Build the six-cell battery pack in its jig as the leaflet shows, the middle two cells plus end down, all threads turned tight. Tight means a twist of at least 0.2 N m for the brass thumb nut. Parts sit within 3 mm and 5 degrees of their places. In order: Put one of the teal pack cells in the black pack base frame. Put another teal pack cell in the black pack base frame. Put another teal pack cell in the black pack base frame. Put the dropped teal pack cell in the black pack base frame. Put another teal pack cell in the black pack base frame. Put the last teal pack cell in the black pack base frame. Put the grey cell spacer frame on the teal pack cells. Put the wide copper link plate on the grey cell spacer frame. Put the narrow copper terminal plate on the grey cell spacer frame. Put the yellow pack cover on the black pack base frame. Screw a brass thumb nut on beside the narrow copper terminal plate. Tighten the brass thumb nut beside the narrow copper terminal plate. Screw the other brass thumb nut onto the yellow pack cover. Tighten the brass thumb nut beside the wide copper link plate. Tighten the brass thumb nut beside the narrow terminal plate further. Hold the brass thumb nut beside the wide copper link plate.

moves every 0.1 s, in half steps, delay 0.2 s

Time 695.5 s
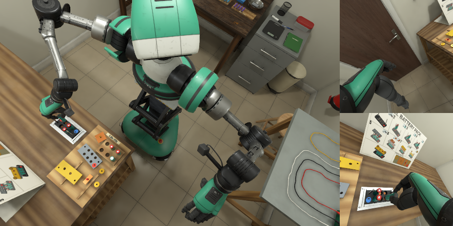C565 R404701326500600502408501460004t519533624i516559625m507545562r490543556l478542551e400638415 L546656245499600500559500580096t515512623i521394624m504394625r487393622l472396602e616663296

R498562498t500510497i502488496
R500548500t500512496i503486495
R500534502t500515495i503484494
R500528500t499509497i501490496
R500522502t500509497i501490496
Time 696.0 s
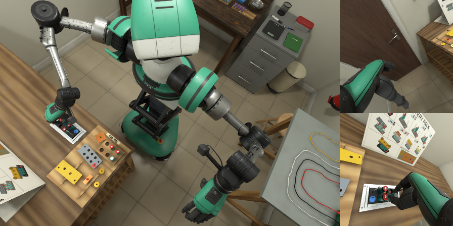C565 R404714325501600505408503460003t518533624i516558626m507545562r490543556l478542551e399641411 L545656245499600500559500580096t515512623i521394624m504394625r487393622l472396602e616663296

Rt499506498i501494497
R502502500t498496502i499505502m499498512r500497510l501498509
Rt498498502i499502502
Rt498499502i499502502r500498509
Rt499503501i500498501
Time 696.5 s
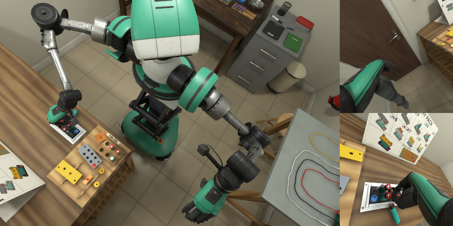C565 R404719325501600504408502460000t516538623i517553624m506543568r490541560l479540555e398643410 L546656245499600500559500580096t515512623i521394624m504394625r487393622l472396602e616663296

Rt500505500i501497500
Rt500505500i500497500
Rt501509497i502491497m500500499r500500499l500500499
Rt502517494i503482493m501500497r500500497l500500497
R500496500t501510496i502490496l501500497
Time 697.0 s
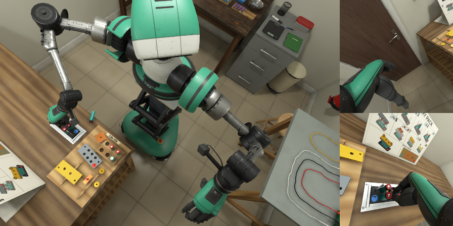C565 R404719325501600504408502460000t515540625i516553626m506543574r490540566l479539560e398643410 L546656245499600500559500580096t515512623i521394624m504394625r487393622l472396602e616663296

R500492500t500503500i500502501m500500497r500500497
Rt500503499i500501500r500501499l500500499
Rt501506498i501496498r500501499l500500499
Ri501496498m500500499r500501499
Rt501502499i500501500m501500500r500500501
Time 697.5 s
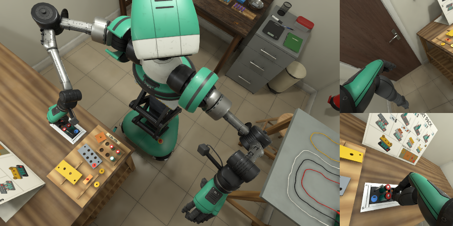C565 R404718325501600504408502460000t515541625i517552626m506543571r490540563l479540557e398643410 L546656245499600500559500580096t515512623i521394624m504394625r487393622l472396602e616663296

Rt500502499m500500502l500500501
Rm500500503r500499503l500500502
Rt500504499
Ri500501500
hold
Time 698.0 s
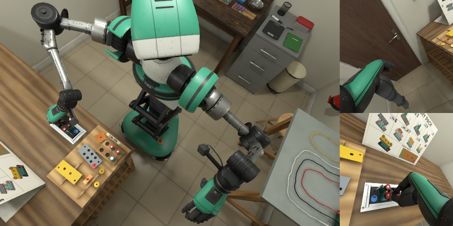C565 R404718325501600504408502460000t514538625i517550625m506543572r490540564l479539558e398643410 L546656245499600500559500580096t515512623i521394624m504394625r487393622l472396602e616663296

Ri500502500
Rm500500501l500500501
hold
hold
hold
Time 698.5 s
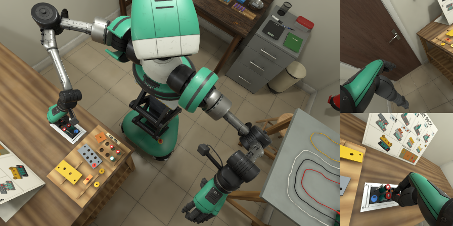C565 R404718325501600504408502460000t514539625i518550625m506543573r490540565l479539559e398643410 L546656245499600500559500580096t515512623i521394624m504394625r487393622l472396602e616663296

hold
hold
hold
Rt501503499
hold
hold
hold
Rt500504499
hold
hold
hold
hold
hold
hold
hold
Rt501503499
hold
Rt500503499
hold
Rt500504499
Rm500500499l501500499
hold
hold
hold
Rt501503499
hold
hold
hold
Rt500504499
hold
hold
hold
hold
Rt500503499
hold
hold
hold
hold
hold
Rr500500499
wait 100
R500482500
R500462500
R500438502500498500500
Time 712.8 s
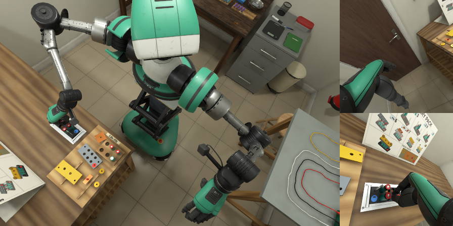C565 R404718325501600505408503460000t514539625i518550625m506543573r490540564l479539558e398643410 L546656245499600500559500580096t515512623i521394624m504394625r487393622l472396602e616663296

R499422508500494500500
R493424533498488500500
R486440561498482500500
R478466586498478500500
R474490599498474500500
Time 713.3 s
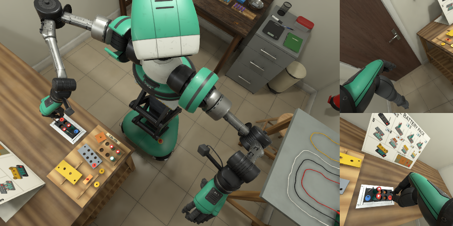C565 R402700331500600503412502453000t514539625i518550625m506543573r490540564l479539558e400642424 L546656244499600500559500580096t515512623i521394624m504394625r487393622l472396602e616663296

R473502607498470500500
R473504607498468500500
R476504601498468500500t501504499e600598609
R477504594498472500500e600586583
R482504574500478500500e580560555
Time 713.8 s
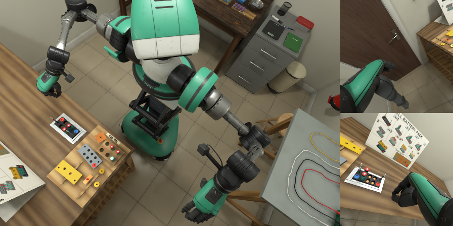C565 R395699357500600501427501431000t514539625i518550625m506543573r490540564l479539558e418664458 L546656245499600500559500580096t515512623i521394624m504394625r487393622l472396602e616663296

R486502550500484500500e554534531
R492502525
hold
R500500502t500503499
hold
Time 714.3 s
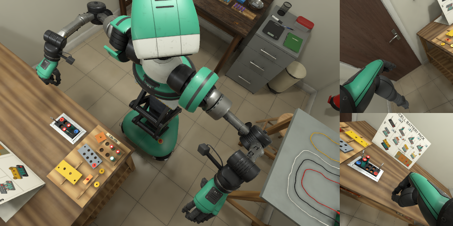C565 R392699369500600500436500423000t514539625i518550625m506543573r490540564l479539558e431673466 L546656245499600500559500580096t515512623i521394624m504394625r487393622l472396602e616663296

hold
hold
hold
hold
hold
Rm500500499
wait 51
R500498502500506500500 L500500500500506500500
R497498506500514500500 L500500500500512500500
R494498511500524500500 L500500500500522500500
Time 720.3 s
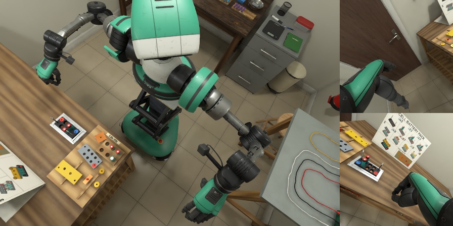C565 R392699369500600500436500423000t514539624i518550625m506543572r490540564l479539558e431673466 L546656245499600500560500580096t515512623i521394624m504394625r487393622l472396602e616663296

R491496517500532500500 L500498500500530500500
R491496521500536500500e502504500 L500498500500536500500
R491496521500538500500e497500495 L500500500500538500500
R489496518500540500500e492496497 L500500500500538500500
R487494518502540500500e486490496 L500498500500538502500
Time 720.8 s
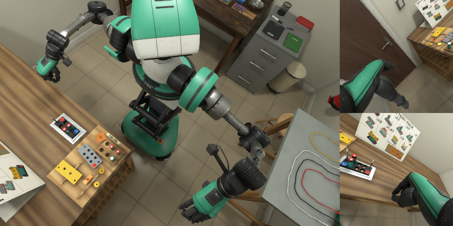C565 R390698373500600499418500442000t514539624i518550625m506543572r490540564l479539558e432673467 L546656245500600500578500563096t515512623i521394624m504394625r487393622l472396602e616663296

R487496520502540500500e485492492 L500498500500538502500
R489496520502540500500 L500500500500538500500
R491496521500540500500 L500500500500538500500
R493496521500540500500 L500500500500538500500
R493496521500540500500 L500498500500538500500
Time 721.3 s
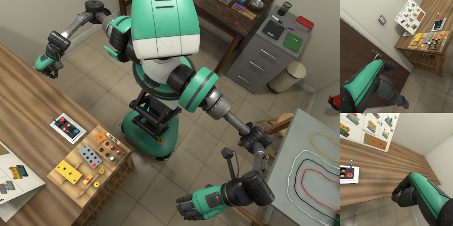C565 R387697378500600500403500475000t514539624i518550625m506543572r490540564l479539558e429672466 L546656245500600500594500533096t515512623i521394624m504394625r487393622l472396602e616661295

R491494521500540500500e480492485 L500498500500538500500
R491494521502540500500e477492482 L500500500500538500500
R491496521502540500500 L500500500500538500500
R489496520500538500500e482474489 L500500500500538500500
R489496520500540498500e481474491 L500498500500538500500
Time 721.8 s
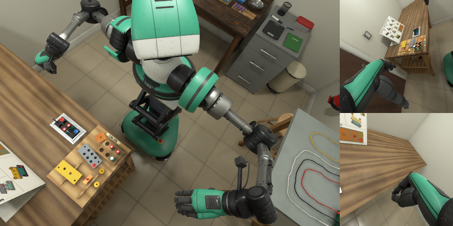C565 R385696384500600500401500512000t514539624i518550625m506543572r490540564l479539558e425669463 L546656245500600500600500499096t515512623i521394624m504394625r487393622l472396602e615654294

R491496521500540498500e480468487 L500498502500538500500
R491494519500540500500 L500498500500538500500
R491498521502540500500 L500502500500538500500
R489494520502540500500e483466489 L498498500500538500500e488478496
R489496520500538498500e489448492 L498498500500538500500e479466491
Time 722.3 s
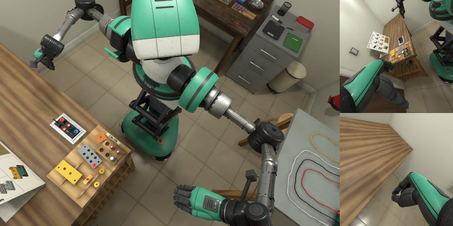C565 R382695389500600500413500550000t514539624i518550625m506543572r490540564l479539558e419662460 L546656245500600500592500461096t515512623i521394624m504394625r487393622l472396602e612641293

R493496517500534498500e493446493 L500500500500536500500
R496498514500526500500 L502498500500534500500
R494496509500520500500e497472493 L500498500500534500500
Re497478493 L500502500500528500500
L500500500500518500500
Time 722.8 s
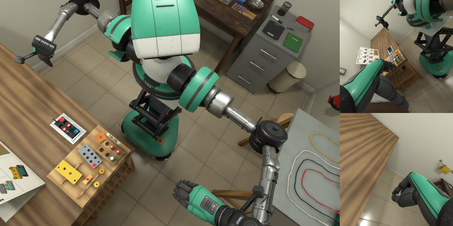C565 R380694394500600499430500572000t514539624i518550625m506543572r490540564l479539558e417652458 L546656245500600500575500434096t515512623i521394624m504394625r487393622l472396602e607633290

L500500500500508500500
hold
R502500502
hold
hold
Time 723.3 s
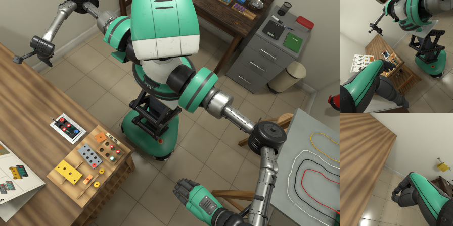C565 R380694394500600500431500572000t514539624i518550625m506543572r490540564l479539558e417650458 L546656245500600500569500428096t515512623i521394624m504394625r487393622l472396602e605632289

hold
hold
L500498500
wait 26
B496500500
B489500500
B481500500
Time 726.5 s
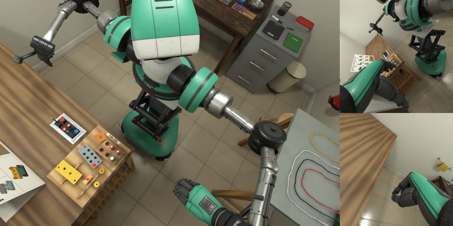C565 R380694394500600500431500572000t514539624i518550625m506543572r490540564l479539558e417650458 L546656245500600500569500428096t515512623i521394624m504394625r487393622l472396602e605632289

B473500501
B465500501
B458500501
B452500501
B446500501
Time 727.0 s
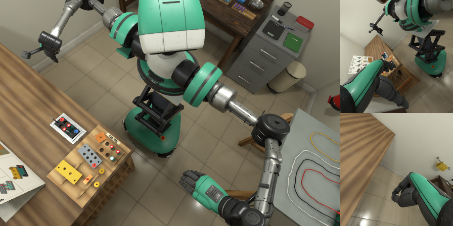C565 R386694402500600500431500572000t514539624i518550625m506543572r490540564l479539558e424650467 L552656253500600500569500428096t515512623i521394624m504394625r487393622l472396602e612632298

B440500501
B435500501
B431500501
B429500501
B427500501
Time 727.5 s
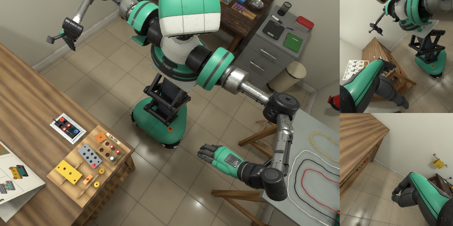C565 R405694428500600500430500572000t514539624i518550625m506543572r490540564l479539558e445650496 L572656280500600500569500428096t515512623i521394624m504394625r487393622l472396602e633632328

B426500501
B425500502
B426500502
B428500501
B431500501
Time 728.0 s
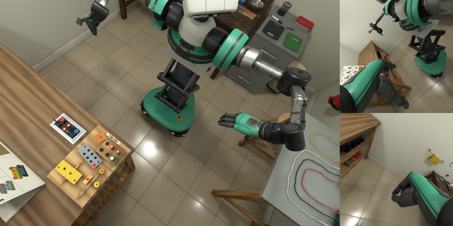C565 R426694455500600500430500572000t514539624i518550625m506543572r490540564l479539558e463650520 L593656308500600500570500428096t515512623i521394624m504394625r487393622l472396602e652632353

B434500501
B438500501
B443500501
B449499501
B456500501
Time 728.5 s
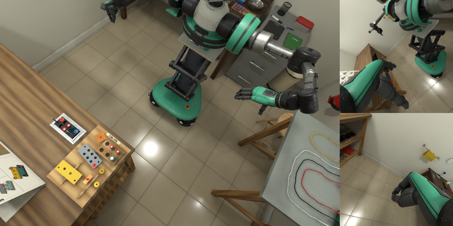C565 R449694486500600500430500571000t514539624i518550625m506543572r490540564l479539558e487650553 L617656340500600500570500429096t515512623i521394624m504394625r487393622l472396602e677632387

B463500501
B470500501
B478500500
B486500500
hold
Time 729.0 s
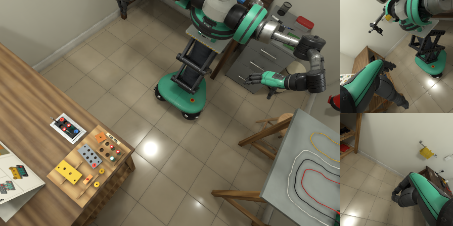C565 R460694503500600500430500571000t514539624i518550625m506543572r490540564l479539558e497650568 L629656357499600500570500429096t515512623i521394624m504394625r487393622l472396602e688632402

hold
hold
hold
hold
hold
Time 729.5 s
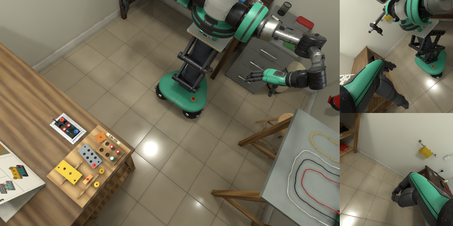C565 R461694504500600500430500571000t514539624i518550625m506543572r490540564l479539558e498650569 L629656358500600500570500429096t515512623i521394624m504394625r487393622l472396602e688632403

hold
hold
hold
hold
hold
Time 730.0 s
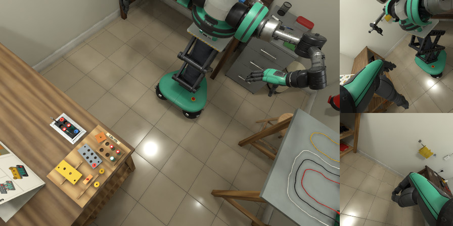C565 R461694504500600500430500571000t514539624i518550625m506543572r490540564l479539558e498650569 L630656358500600500570500429096t515512623i521394624m504394625r487393622l472396602e688632403

hold
hold
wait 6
R500502500 L500502500
R500510500e500502500 L500510500e500510498
R500522500e502506498 L498522498e499524496
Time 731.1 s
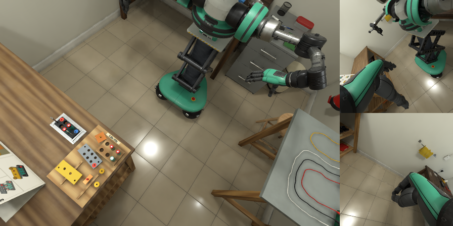C565 R461694504500600500430500571000t514539624i518550625m506543572r490540564l479539558e498650569 L630656358500600500570500429096t515512623i521394624m504394625r487393622l472396602e688632403

R500532498e502514498 L498532498e499538494
R498540498e502518498 L498540498e499548494
R498544500e504520499 L500546498e501554494
R500552500500500498500e505522497 L500554500502500498500e501558492
R500546500e505522497 L500548500e499556492
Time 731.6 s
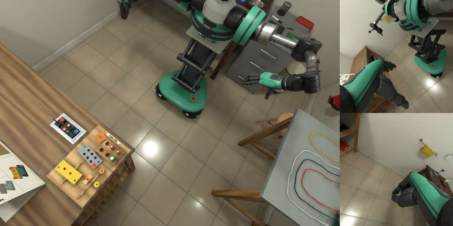C565 R461702504500600500430500571000t514539624i518550625m506543572r490540564l479539558e498654569 L629664358500600500570500429096t515512623i521394624m504394625r487393622l472396602e689642402

R500542500e505522497 L500542500e499554492
R500536500e507522497 L500536500e499552494
R500538500e507522495 L500538500e499556492
R500540500502500500500e507524495 L500540500e497558491
R500544500e509522493 L500546498e499562492
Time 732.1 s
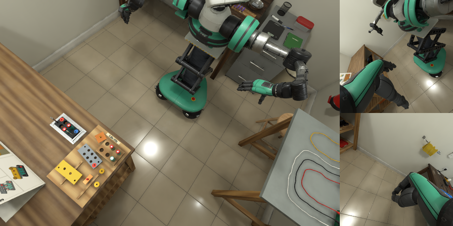C565 R461714504501600500430500571000t514539624i518550625m506543572r490540564l479539558e500660568 L629676357500600501570500429096t515512623i521394624m504394625r487393622l472396602e689657400

R500548500e511524494 L498548500e498566489
R500544500e513524494 L498544500e498568488
R500542500e513524494 L500542500e496566489
R500540500e515522494 L502542500e496564489
R500542502e515522492 L500544500e496566489
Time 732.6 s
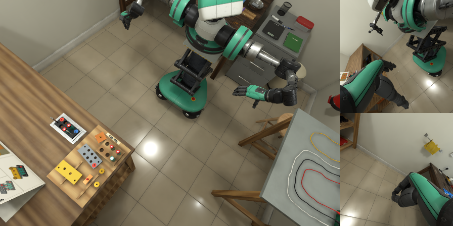C565 R461725504501600501430500571000t514539624i518550625m506543572r490540564l479539558e502665566 L629687357500600501570500429096t515512623i521394624m504394625r487393622l472396602e688670398

R500540500e517522493 L500542500e496562489
R500540500e518524491 L500538500e494560489
R500540500e520524489 L500540500e494558489
R500540500e524522488 L500540500e495552493
R500544502e529512480 L500542502e497548495
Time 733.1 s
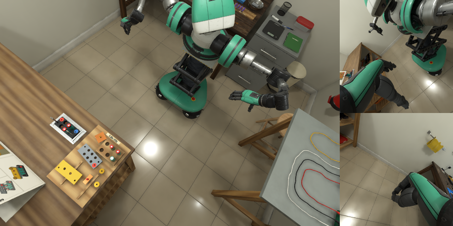C565 R461737504501600501430500571000t514539624i518550625m506543572r490540564l479539558e507672564 L629699357500600501570500429096t515512623i521394624m504394625r487393622l472396602e687690395

R498546500500500498500e533498471 L500542502e498546498
R497550495503500496500e521506467 L500542502e498546498
R495560493505500495500e501528468 L502540500e496546497
R493572491507500493500e483542469 L502540502e498546500
R493572493509500493500e480546471 L501536504e497538504
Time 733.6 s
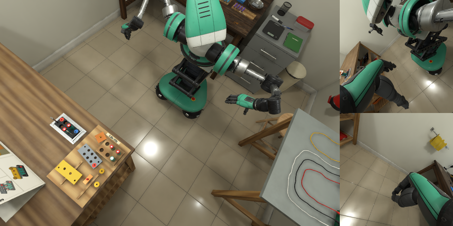C565 R461750503502600503430500571000t514539624i518550625m506543572r490540564l479539558e512676557 L629711357500600501571500429096t515512623i521394624m504394625r487393622l472396602e687703394

R495560493507500495500e490548474 L501528504498500500500e497530506
R497542495505500497500e499540482 L504518503e495522505
R498522498e500522490 L504508503e497512504
L504500503500500502500e501502504
hold
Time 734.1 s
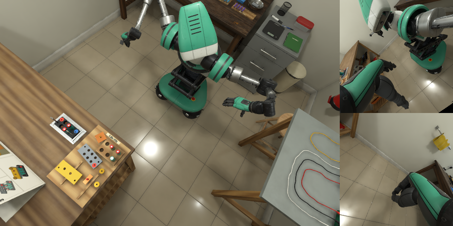C565 R460764502507599508430499571000t514539624i518550625m506543572r490540564l479539558e510685551 L629718358500600500571500429096t515512623i521394624m504394625r487393622l472396602e686710395

L500502502
hold
hold
R500502500
R500504498500498498500
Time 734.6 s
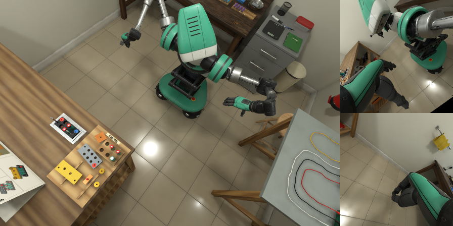C565 R459765502507599508430499571000t514539624i518550625m506543572r490540564l479539558e510686551 L630718358499600500571500429096t515512623i521394624m504394625r487393622l472396602e686711396

R499512492499496494500
R501520482496494489500
R500530472491492482500e471510491
R502540462488490476500e461514488
R505548454485486469500e452522486
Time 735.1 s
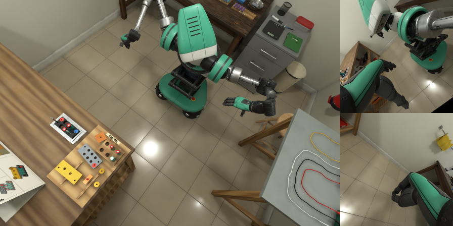C565 R460768499512599507427504569000t514539624i518550625m506543572r490540564l479539558e506687550 L630718358499600500571500429096t515512623i521394624m504394625r487393622l472396602e686711396

R509556445481484467500e446530485
R514564437478484462500e440538482
R519572430472482457500e436548480
R524578423469484455500e437556478
R529582418465486454500e437566476
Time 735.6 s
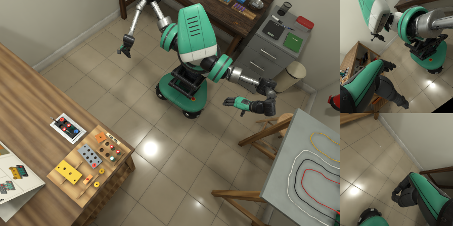C565 R463780487538592497425533558000t514539624i518550625m506543572r490540564l479539558e494693546 L630718358499600500571500429096t515512623i521394624m504394625r487393622l472396602e686711396

R534586414461488453500e441578476
R536588413457492455500e447588475
R540592415455498454500e454598472
R542596418452506456500
R543602424454514460500
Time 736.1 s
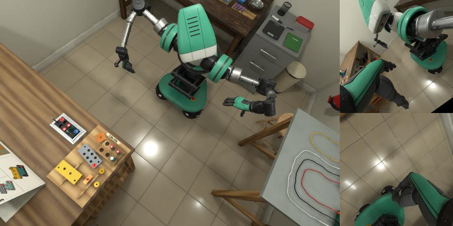C565 R473801464574564478444576531000t514539624i518550625m506543572r490540564l479539558e478712539 L630718358499600500571500429096t515512623i521394624m504394625r487393622l472396602e686711396

R541608432455522464500
R540614442461530467500e508622485
R536618451468540471500
R530618462476550470500
R518614466483560467500
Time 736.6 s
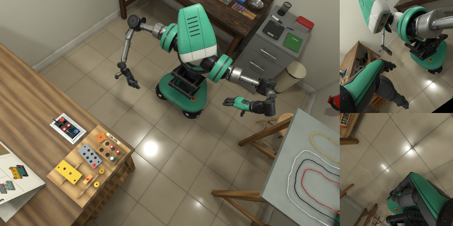C565 R484826444584519450478598501000t514539624i518550625m506543572r490540564l479539558e474743534 L630718358499600500571500429096t515512623i521394624m504394625r487393622l472396602e686711396

R502608474492570460500
R483598479500580451500
R465588488504588440500
R453584503503594430500
R448582520500596425500
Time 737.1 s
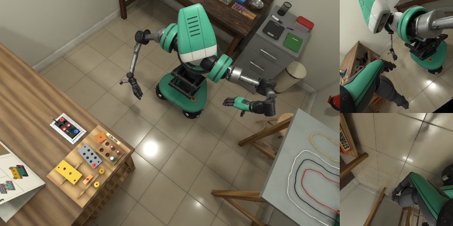C565 R484856434538486408515599491000t514539624i518550625m506543572r490540564l479539558e492777531 L630718358499600500571500429096t515512623i521394624m504394625r487393622l472396602e686711395

R452584537496594422500
R461586553494590424500e570550479
R477588567493584430500e566540478
R494586576492580438500e566534480
R509580580493572444500
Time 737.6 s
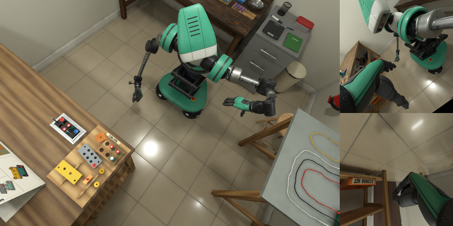C565 R471876440457488410554576464000t514539624i518550625m506543572r490540564l479539558e508790527 L630718358499600500571500429096t515512623i521394624m504394625r487393622l472396602e686711395

R520572578494564450500
R525562571492556458500
R531554560493546467500
R527540547496536475500
R521528534499526484500 L500500500
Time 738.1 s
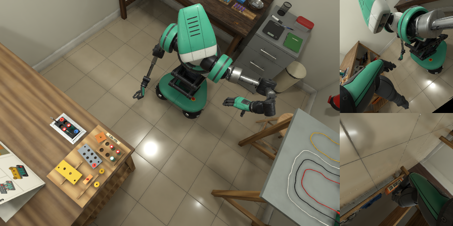C565 R471897462414517452550546427000t514539624i518550625m506543572r490540564l479539558e523797523 L630718358499600500571500429096t515512623i521394624m504394625r487393622l472396602e686711395

R513516520499516492500
R507506509
hold
hold
hold
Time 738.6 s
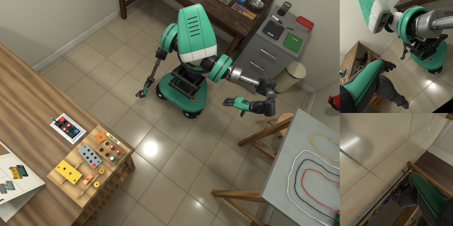C565 R476904470409528470540539417000t514539624i518550625m506543572r490540564l479539558e528798521 L630718358499600500571500429096t515512623i521394624m504394625r487393622l472396602e686711395

hold
hold
hold
hold
hold
hold
hold
hold
hold
hold
hold
hold
hold
hold
Rt501504499
hold
hold
hold
hold
hold
hold
hold
Rt500503499i500502500
hold
hold
hold
hold
hold
hold
hold
Rl500500499
hold
hold
hold
Rr500501500
hold
hold
hold
hold
hold
hold
hold
hold
hold
Rt501504499
hold
hold
hold
hold
hold
hold
Rt500503499
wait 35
Ri500501500
hold
hold
hold
Rr500500499
Ri500502500
Ri500502500
Ri500502500
hold
hold
Ri500502500
Ri500502500
Ri500502500
Ri500502500
Ri500502500
Ri500502500
Ri500502500
Ri500502500
Ri500502500
Ri500502500
Ri500502500
hold
hold
hold
hold
hold
hold
hold
hold
hold
hold
hold
hold
Rt501504499
hold
hold
hold
hold
hold
hold
hold
hold
hold
hold
hold
hold
hold
hold
hold
hold
Rt500503498
hold
Ri500502500
Rt501505498i500501499m500500499r500500499l500500499
R497498506t501505499m500500498r500500498
R493498521504498501500m500500497l500501498
R487498541506494503500r500501498
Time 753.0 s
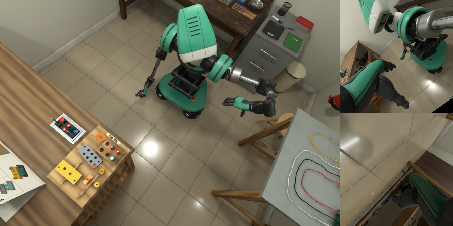C565 R476904471409528469540539417000t514539623i518549625m506543571r490541563l479539557e528798521 L630718358499600500571500429096t515512623i521394624m504394625r487393622l472396602e686711395

R485496558509490508500
R480494572511488510500
R481492580511488508500
R481490582511488506500
R485490583511488506500
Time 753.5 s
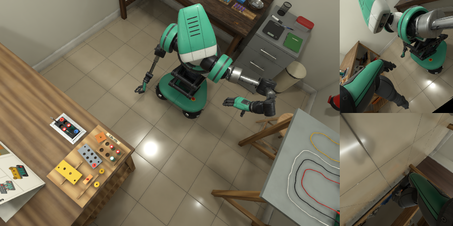C565 R472903484410526465543546423000t514539624i518549625m506543569r490541561l479540555e526796526 L630718358499600500571500429096t515512623i521394624m504394625r487393622l472396602e686711395

R491490584511488506500
R497488581511486506500
R503486582512486504500i500502500
R509486580510486502500t500504499i500502500
R522488580509486497500i500502500
